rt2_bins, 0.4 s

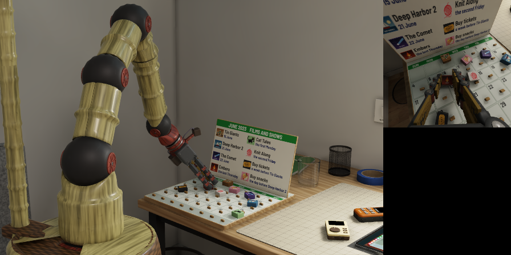R 702 78 46, 52 -35 -78, -54 -84 1, 29. Base. Camera -1053 -1011 785, 81 53 -26, 55 -84 -1

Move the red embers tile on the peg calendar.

0 122 124 149 128 127 132 216 128 128 128
